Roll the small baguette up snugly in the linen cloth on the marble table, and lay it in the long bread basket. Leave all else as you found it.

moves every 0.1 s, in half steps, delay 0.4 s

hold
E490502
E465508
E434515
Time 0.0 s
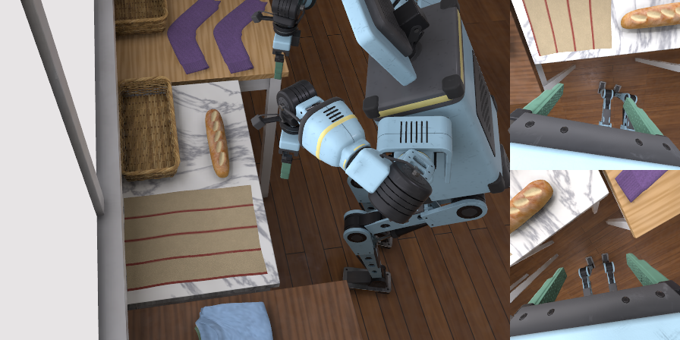C555 R535804560499600500518500598110e569761627 L537794466500600500518500598110e585739405

E410521
E405522
E423518
hold
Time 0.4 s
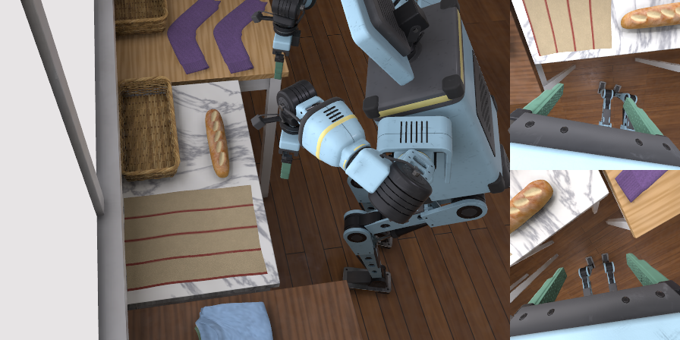C555 R535804560499600500518500598110e569761627 L537794466500600500518500598110e586739405

hold
hold
hold
hold
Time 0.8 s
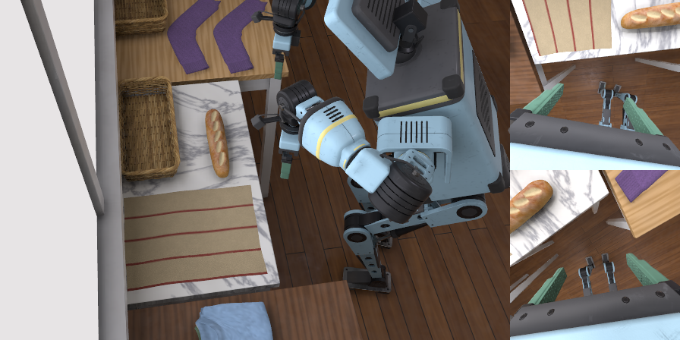C555 R535804560499600500518500598110e569761627 L537794466500600500518500598110e585739405

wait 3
B502504503
B504509507
B507515512
B509519516
B511524519
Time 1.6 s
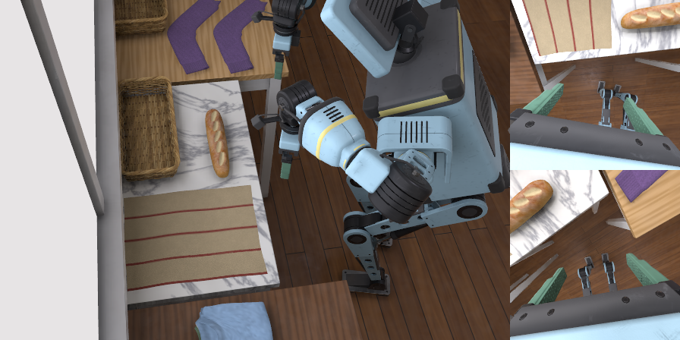C555 R535804560499600500518500598110e569761627 L537794466500600500518500598110e585739405

B512527522
B513531524
B515534527
B516536528
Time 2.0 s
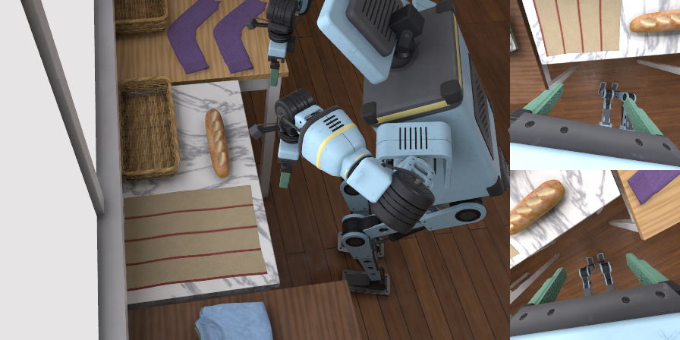C555 R530804551499600500514500599110e562761620 L535794457500600500514500599110e586739398

B516536529
B516537529
B516537530
B515536529
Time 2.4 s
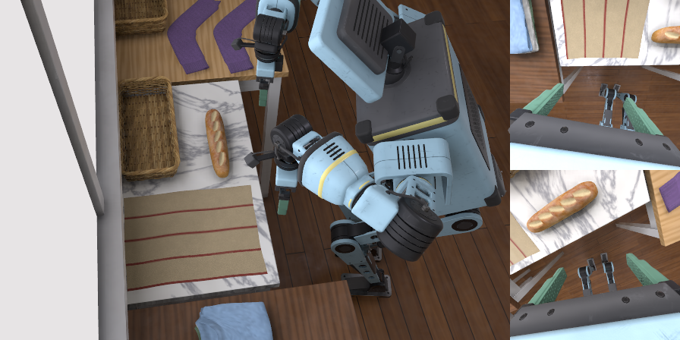C555 R521804531499600500507500600110e547761601 L533794437500600500507500600110e587739382

B515534527
B514531525
B513528523
B511524520
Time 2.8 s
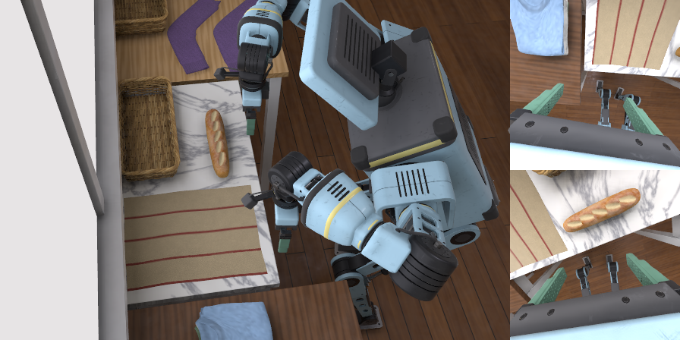C555 R511804504499600500498500600110e531761577 L531794412500600500498500600110e591739362

B509520516
B506515512
B504510508
hold
